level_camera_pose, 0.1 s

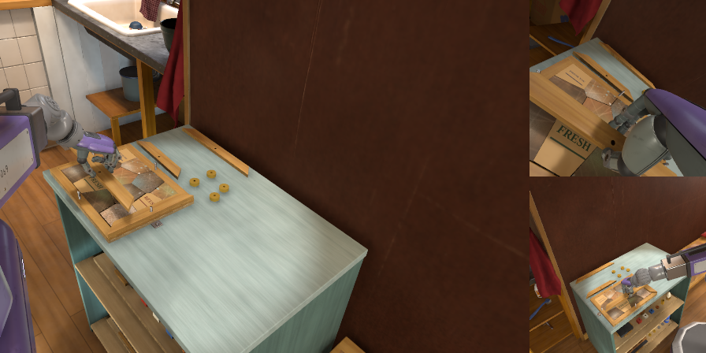R -361 637 854, 1 100 1, 75 -1 66, 27, tips 15 25 122, 25 66 123, 7 67 123, -8 28 64, -17 31 57. Base. Camera 719, 6 58 81, 100 -10 0
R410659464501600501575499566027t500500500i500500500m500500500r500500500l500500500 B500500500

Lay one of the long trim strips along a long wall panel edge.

R402660456500600500575500566013t502518495i498489497m499493497r500500499l501500501
